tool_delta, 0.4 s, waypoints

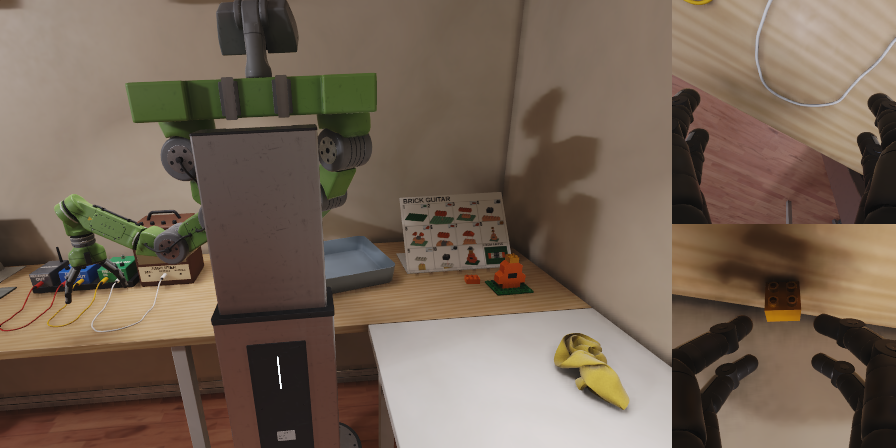R -388 609 1542, -23 79 57, -93 0 -37, 47, tips 19 -32 147, 18 31 146, -18 32 147, -18 -31 147. L -752 538 1011, 0 100 0, 82 0 58, 126, tips 18 74 147, 18 -74 147, -18 -74 147, -18 74 147. Base. Camera 673, -1 33 94, 100 4 0

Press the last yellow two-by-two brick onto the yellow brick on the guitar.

R505500532499500499497t500503500i500498500m500497500r500503500 L501500500 B500500500
